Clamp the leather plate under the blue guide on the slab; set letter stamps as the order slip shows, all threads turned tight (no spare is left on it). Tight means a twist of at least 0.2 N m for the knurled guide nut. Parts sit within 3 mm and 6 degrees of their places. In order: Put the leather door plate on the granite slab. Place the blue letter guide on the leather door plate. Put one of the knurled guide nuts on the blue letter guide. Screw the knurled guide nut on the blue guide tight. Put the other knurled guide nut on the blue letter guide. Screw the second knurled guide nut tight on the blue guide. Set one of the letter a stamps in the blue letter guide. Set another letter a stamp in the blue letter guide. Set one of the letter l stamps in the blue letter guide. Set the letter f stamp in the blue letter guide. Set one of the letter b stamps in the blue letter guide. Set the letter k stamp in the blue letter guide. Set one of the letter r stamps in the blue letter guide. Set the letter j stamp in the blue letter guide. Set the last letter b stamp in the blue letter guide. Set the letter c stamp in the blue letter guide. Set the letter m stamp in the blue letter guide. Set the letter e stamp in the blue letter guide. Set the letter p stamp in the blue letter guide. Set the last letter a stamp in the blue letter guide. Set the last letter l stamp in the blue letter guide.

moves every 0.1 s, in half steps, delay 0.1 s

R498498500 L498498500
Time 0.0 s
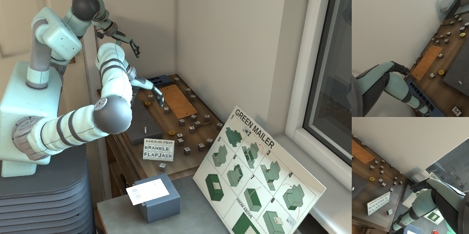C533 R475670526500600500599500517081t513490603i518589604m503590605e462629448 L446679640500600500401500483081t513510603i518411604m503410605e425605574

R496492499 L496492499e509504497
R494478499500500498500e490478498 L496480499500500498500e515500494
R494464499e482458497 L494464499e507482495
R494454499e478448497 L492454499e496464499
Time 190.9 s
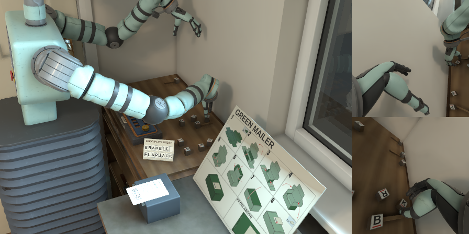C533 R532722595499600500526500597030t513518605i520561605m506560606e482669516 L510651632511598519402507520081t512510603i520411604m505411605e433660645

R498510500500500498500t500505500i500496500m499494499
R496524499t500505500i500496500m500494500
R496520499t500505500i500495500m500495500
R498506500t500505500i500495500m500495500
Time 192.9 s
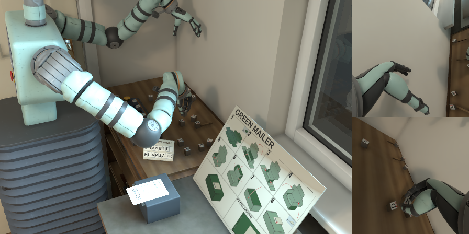C533 R505713585501600500557500582014t513526604i520553605m506552605e477676495 L510651632511598519402507520081t512510603i520411604m505411605e433660645

R384482464500542502500
R383482461500542502500
R383482461498542502500
R392494463498540500500
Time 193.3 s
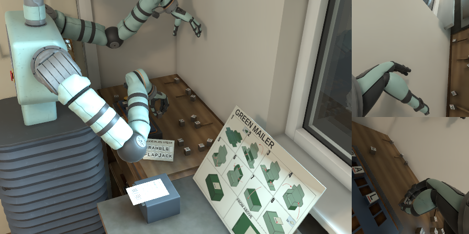C533 R480710576500600501580499560014t513526604i520553605m506552605e466686490 L511651632511598519402507520081t512510603i520411604m505411605e433660645

R406508469498536500500
R433520477500526500500
R463526488500514500500
R485520496
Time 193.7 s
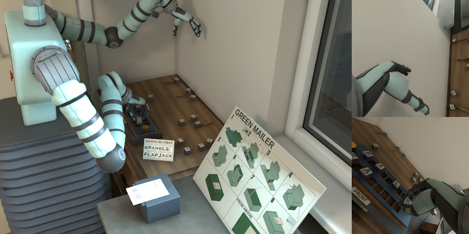C533 R463712570501600501591499541014t513526604i520553605m506552605e449699492 L510651632511598519402507520081t512510603i520411604m505411605e433660645

hold
R498500500498500502500
hold
R496496499
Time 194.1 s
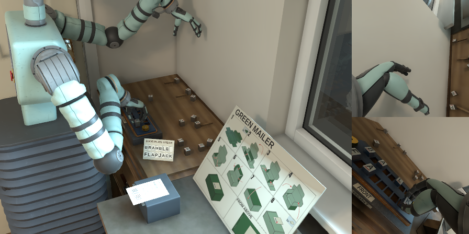C533 R462715569500600500592500540014t513526604i520553605m506552605e447699491 L511652632511598519402507520081t512510603i520411604m505411605e433660645

Rt502516495
hold
hold
hold
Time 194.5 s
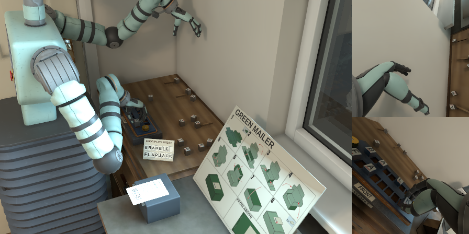C533 R462715569500600500592500540014t513526605i520553605m506552605e447700492 L510651632511598519402507520081t512510603i520411604m505411605e433660645

hold
R500500502500496500500
R502504502500490500500
R502508502500492500500
R500508500500496500500
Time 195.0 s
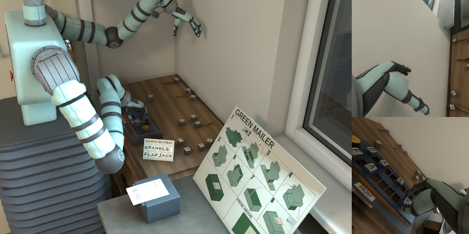C533 R462715570500600499590500543014t513526605i520553605m506552605e449698491 L510651632511598519402507520081t512510603i520411604m505411605e433660645

R498508500
R498506500
R498502500
hold
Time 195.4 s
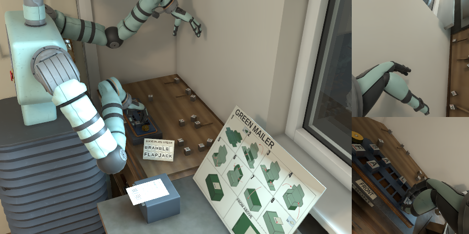C533 R463718570500600499590500544014t513526605i520553605m506552605e450697489 L510651632511598519402507520081t512510603i520411604m505411605e433660645

hold
Rt501510497i499496499m499495498
Rt500502500i500499500m500499500
Rt500499500i500501500m500501500
Rt500499500i500501500m500502500
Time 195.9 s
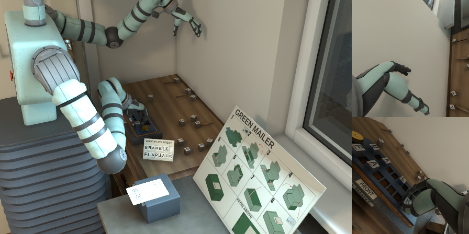C533 R463718570500600499590500544016t513524605i520553605m505552605e450697489 L510651632511598519402507520081t512510603i520411604m505411605e433660645

Rt500498500i500502500m500502500
Rt500498500i500503500m500503500
Rt500494500i500506500m500507500
Rm500506500
Rt500497500
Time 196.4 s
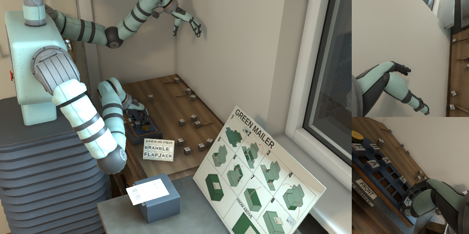C533 R463718570500600499590500544025t513520605i520558605m505558605e450697489 L510651632511598519402507520081t512510603i520411604m505411605e433660645

hold
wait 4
R498492500
R500476500
R510466504500506500500e496506524
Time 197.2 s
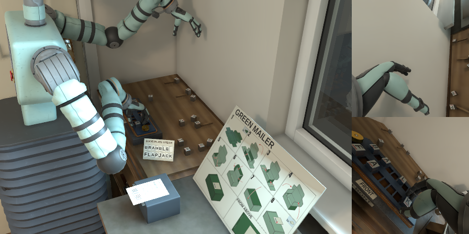C533 R463717570500600499590500544030t513518605i520560605m505561605e450698489 L510651632511598519402507520081t512510603i520411604m505411605e433660645

R530474515500518500500e498508540
R553488525500530498500e498508554
R576500532500540498500e504506567
R593508541500548500500e512498577
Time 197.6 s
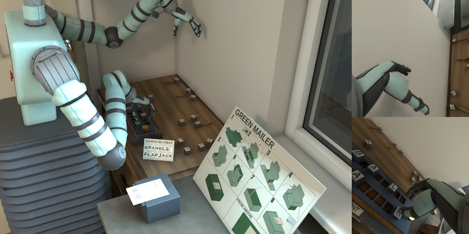C533 R470713573500600500595500533030t513518605i520560605m505561605e449699497 L510651632511598519402507520081t512510603i520411604m505411605e433660645

R600514544500554498500e519490584
R602516544500556498500e527478585
R603516542500556498500e533468586
R601514542501556496500e539454587
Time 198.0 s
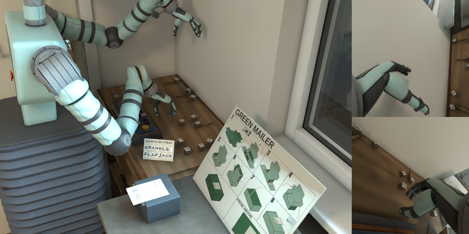C533 R491716582499600499600501494030t513518605i520560605m505561605e452698515 L510652632511598519402507520081t512510603i520411604m505411605e433660645

R601516542501554496500e545442588
R589514536501548496500e546434582
R567510527503536496500
R542504517503522496500
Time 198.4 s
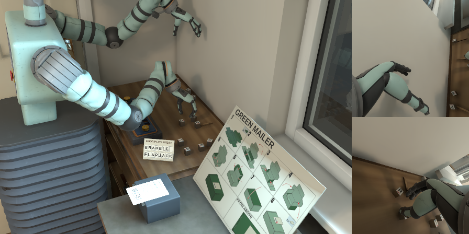C533 R512721592499600499590501456030t513518605i520560605m505561605e460686535 L510652632511598519402507520081t512510603i520411604m505411605e433660645

R517500505
hold
hold
hold
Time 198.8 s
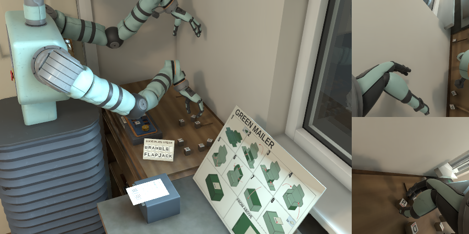C533 R518722594500600499585500447030t513518605i520560605m505561605e463680540 L510651632511598518402507520081t512510603i520411604m505411605e433660645

hold
hold
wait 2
R498496498500502500500
Rt500504500i500498500m500498500
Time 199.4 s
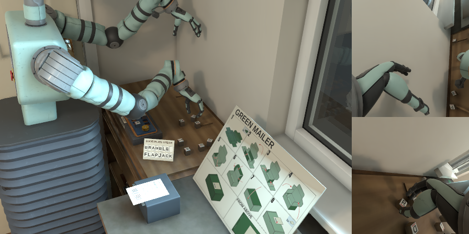C533 R518722594500600500585500447030t513518605i520560605m505561605e463681540 L510651632511598518402507520081t512510603i520411604m505411605e433660645

R498510500t500507500i500495500m500495500
R498526500m500495500
R498520498t500506500i500495500m500495500
R498506498502500500500t500505500i500495500m500495500
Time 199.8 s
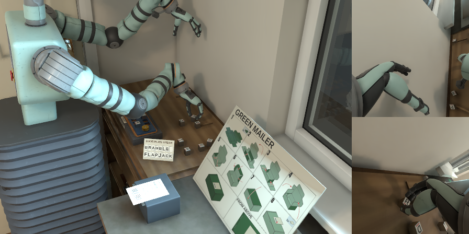C533 R518726594500600499584500446019t513524605i520556605m505556605e463680540 L510651632511598518402507520081t512510603i520411604m505411605e433660645

Rt500506500i500495500m500495500
Rt500504498i499499499m500499499
Rt501510497i499496499m500496498
Rt501516494i498493498m499493497
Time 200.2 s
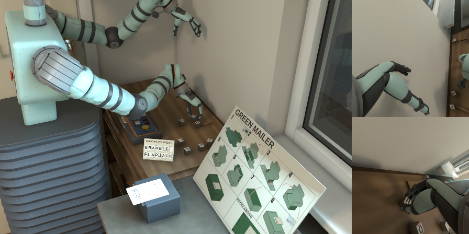C533 R518726594500600500584500446016t513526605i520554605m506554606e463680540 L510651632511598519402507520081t512510603i520411604m505411605e433660645

Rt501517494i499492498m499492497
Rt501517494i499491497m499492497
hold
hold
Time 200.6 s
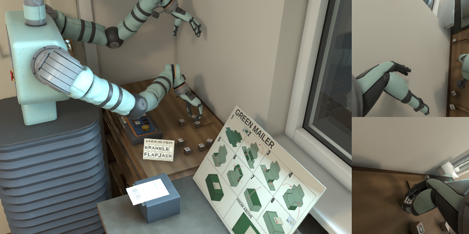C533 R518726594500600500584500446014t513527604i520554605m505554605e463680540 L510651632511598518402507520081t512510603i520411604m505411605e433660645

hold
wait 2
R496478497
R490462498500498500500
R467462505500486498500
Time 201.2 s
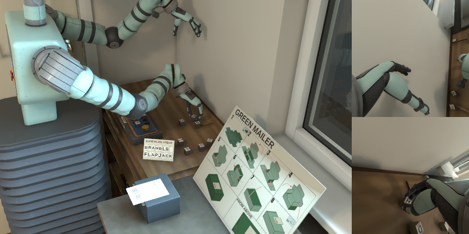C533 R518724594500600500584500446014t513527604i520554605m505554605e463681540 L510652632511598518402507520081t512510603i520411604m505411605e433660645

R442468511500474498500
R415472515498462500500e470538475
R396472520498452500500e466538472
R387472523500448502500e463534476
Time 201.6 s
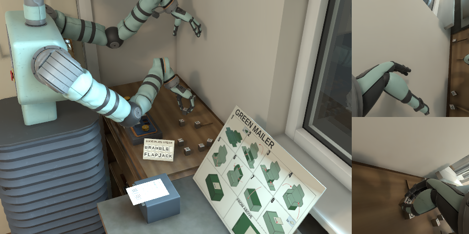C533 R506718596501600500593500463014t513527604i520554605m505554605e457687536 L510651632511598518402507520081t512510603i520411604m505411605e433660645

R385472522500448502500e467528481
R385472522498448502500e472522485
R387472523498448502500
R389476523500448502500
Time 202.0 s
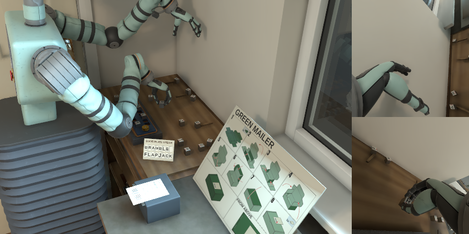C533 R482712601501600500600499501014t513527604i520554605m505554605e450694531 L510651632511598518402507520081t512510603i520411604m505411605e433660645

R398482520500452502500
R423496514500464500500e499502496
R450510508500478500500e511498494
R475524504500490502500
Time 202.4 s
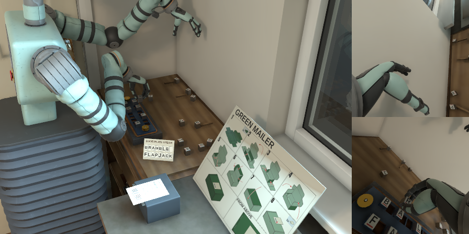C533 R461709605501600500594499535014t513527604i520554605m505554605e446697530 L510651632511598518402507520081t512510603i520411604m505411605e433660645

R492532501500496502500
R498522498
R498506498
hold
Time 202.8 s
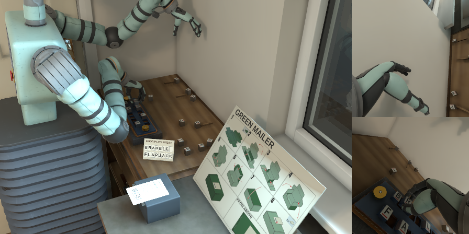C533 R458715606501600500592499539014t513527604i520554605m505554605e448697527 L511652632511598518402507520081t512510603i520411604m505411605e433660645

hold
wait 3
R498500500
R498504500502500500500
R498506500502498498500
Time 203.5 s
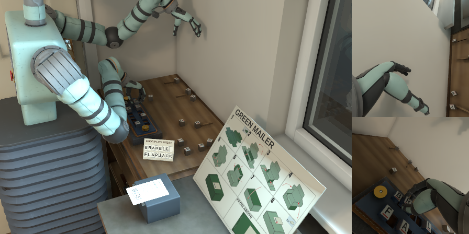C533 R458715606500600500592500539014t513527604i520554605m505554605e448697527 L510651632511598518402507520081t512510603i520411604m505411605e433660645

R498508500
R498508500
R500506498
hold
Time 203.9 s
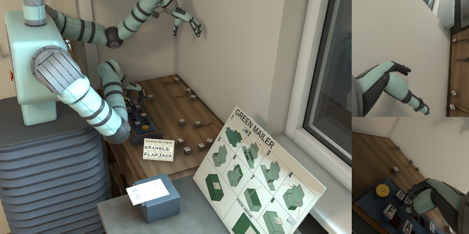C533 R458717606501600501592499540014t513527604i520554605m505554605e449696526 L510651632511598518402507520081t512510603i520411604m505411605e433660645

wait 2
Rt501512496i499493498m500494497
Rt500504499i500498499m500498499
Rt500499500i500501500m500501500
Rt500499500i500502500m500502500
Rt500499500i500502500m500502500
Rt500498500i500502500m500502500
Rt500494500i500505500m500505500
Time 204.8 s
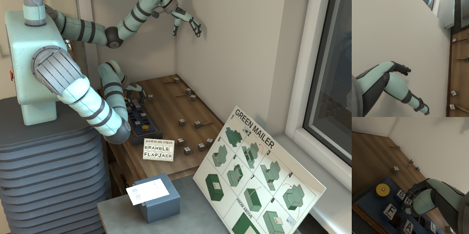C533 R458718606501600501592499540018t513525605i520555605m505556605e450696526 L510651632511598518402507520081t512510603i520411604m505411605e433660645

Rt500493500
Rt500495500
hold
hold
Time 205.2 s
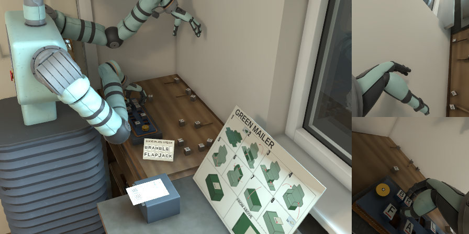C533 R458718606501600501592499540029t512519605i520560605m505560605e450696526 L510651632511598518402507520081t512510603i520411604m505411605e433660645

hold
R498494500
R498478500502502500500
R501466506504504501500e496496515
R512472528510510504500e506486527
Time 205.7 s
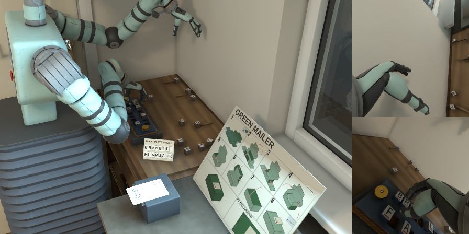C533 R458715606501600502592499539030t512518605i520560605m505560605e449697526 L510651632511598518402507520081t512510603i520411604m505411605e433660645

R525484548515518506500e513480536
R529496561519522507500e514476539
R532506566523524508500e529468537
R535522572527526506500e538458538
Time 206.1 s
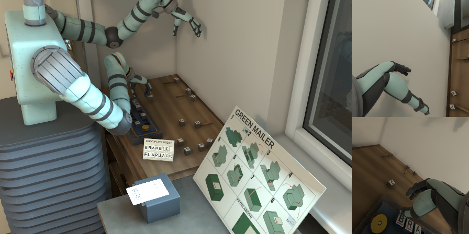C533 R463713618497599513597500526030t512518605i520560605m505560605e450693534 L510651632511598519402507520081t512510603i520411604m505411605e433660645

R537536577530528505500e540450543
R531534564526524504500e532452539
R522524542518516501500e522462530
R511510520510508500500e512478516
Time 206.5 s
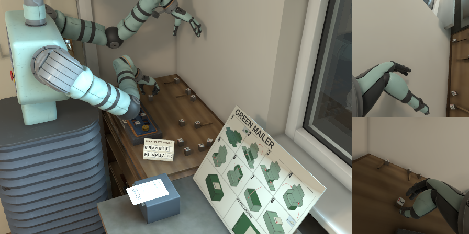C533 R470720634497595531600500508030t512518605i520560605m505560605e457683543 L510652633511598518402507520081t512510603i520411604m505411605e433660645

hold
hold
hold
hold
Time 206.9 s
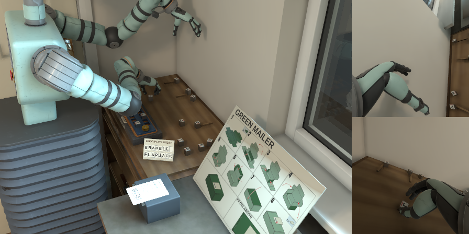C533 R471721636498594534600500505030t512518605i520560605m505560605e458681545 L510651632511598518402507520081t512510603i520411604m505411605e433660645

hold
hold
R498508500t500507500i500495500m500495500
R498518500e508492503
R498518498i500495500m500495500e512488504
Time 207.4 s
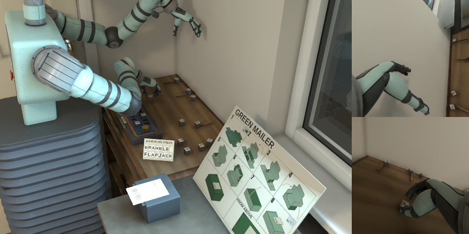C533 R471723636498594534600500506025t512521605i520558605m505558605e458681545 L510651632511598518402507520081t512510603i520411604m505411605e433660645

R500516498t500505500i500495500m500495500e508490503
R498510498t500505500i500495500m500495500e504494503
Rt500500499i500495500m500498500
Rt500506498i499497499m500498499
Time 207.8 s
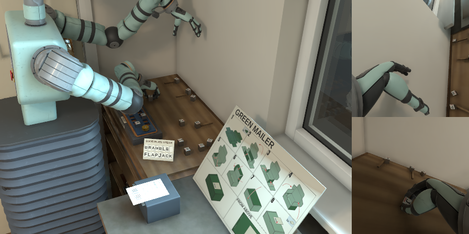C533 R471726636498594534600500505016t513525605i521554606m505554606e460679546 L510651632511598518402507520081t512510603i520411604m505411605e433660645

Rt501513496i498495498m500495498
Rt502518494i498493497m500493497
hold
Rm500492497
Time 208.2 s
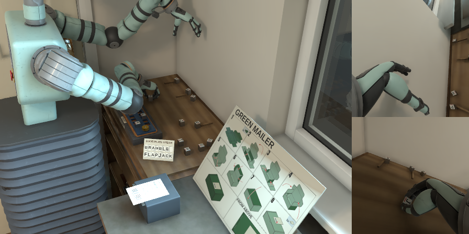C533 R471726636498594534600500506014t513527604i520553605m505553605e460679546 L510651633511598518402507520081t512510603i520411604m505411605e433660645

Ri499492498
R500494498
R498476498
R497460493500494500500
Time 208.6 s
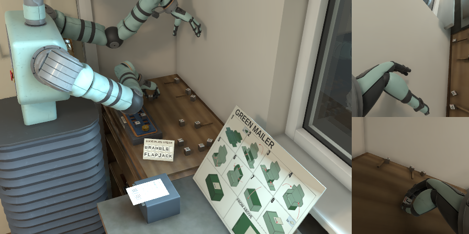C533 R471726636498594534600500506014t513527604i520553606m506553605e460679546 L510652633511598518402507520081t512510603i520411604m505411605e433660645

R494458477500476500500
R488462458500456500500e559488436
R485462443502440500500e574474414
R482460432500428500500e578460405
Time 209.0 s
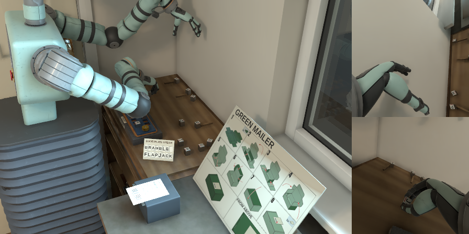C533 R469717630490594533596500529014t513527604i520553606m506553605e467678538 L510652633511598518402507520081t512510603i520411604m505411605e433660645

R481460430500422502500e572446404
R479462430500422502500e563436411
R478470432500422502500
R478482432500422502500
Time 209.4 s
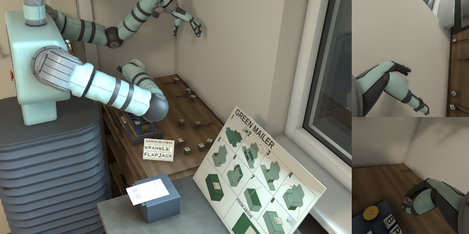C533 R465710614474594522565500576014t513527604i520553606m506553605e482667518 L511651632511598518402507520081t512510603i520411604m505411605e433660645

R478490432500422502500
R478494432500422500500
R480496434500424500500
R481498438500428502500e511462483
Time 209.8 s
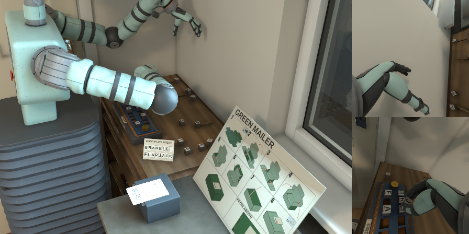C533 R460709599467594504512500599014t513527604i520553606m506553605e490652505 L510651632511598519402507520081t512510603i520411604m505411605e433660645

R480506446500434502500
R481518452500442502500
R487524468500460502500
R491526482500478500500
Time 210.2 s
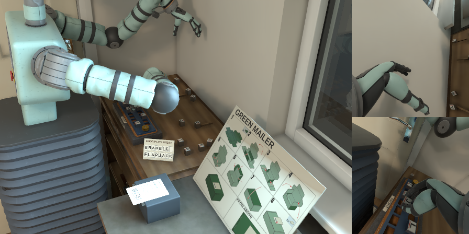C533 R457712587467594489467499594014t513527604i520553606m506553605e491649502 L510651632511598518402507520081t512510603i520411604m505411605e433660645

R495516493498490500500
hold
R498496500
hold
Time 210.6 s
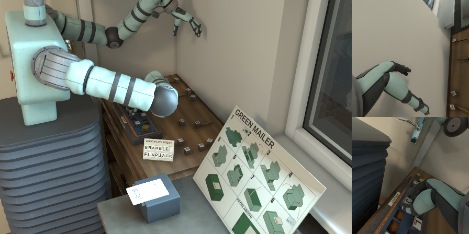C533 R456715586468594486460500592014t513527604i520553606m506554605e490653502 L510651632511598519402507520081t512510603i520411604m505411605e433660645

hold
Rt501515495m499491496
R498498500
hold
hold
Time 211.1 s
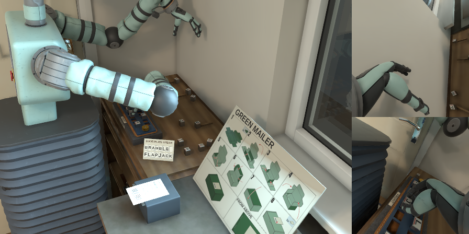C533 R456715586468594486460500592014t513527604i520553606m505553605e490652502 L510651632511598519402507520081t512510603i520411604m505411605e433660645

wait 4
R498498502
hold
hold
hold
R498498498502500500500
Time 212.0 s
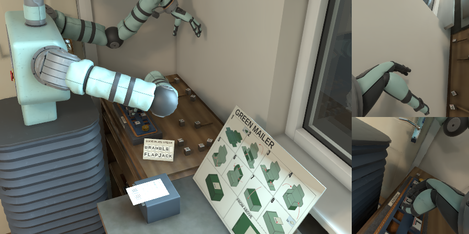C533 R456715586468594486460500592014t513527604i520553606m505553605e490653503 L510651632511598519402507520081t512510603i520411604m505411605e433660645

R498504498502502502500
R498508500502502502500
R496508499502502502500
R496508499
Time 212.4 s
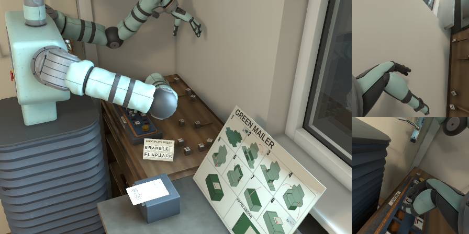C533 R456716586467593488461498592014t513527604i520553606m505553605e489654502 L510651632511598519402507520081t512510603i520411604m505411605e433660645

R498504500
hold
hold
Rt501512497i499493498m500493497
Rt500505499i500497499m500497499
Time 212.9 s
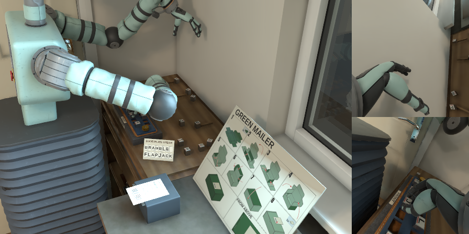C533 R456718586466593488462498592014t513527604i520553606m505553605e489655502 L510651632511598519402507520081t512510603i520411604m505411605e433660645

Rt500500499i500501500m500501500
Rt500499500
Rt500499500i500502500m500502500
Rt500498500i500503500m500502500
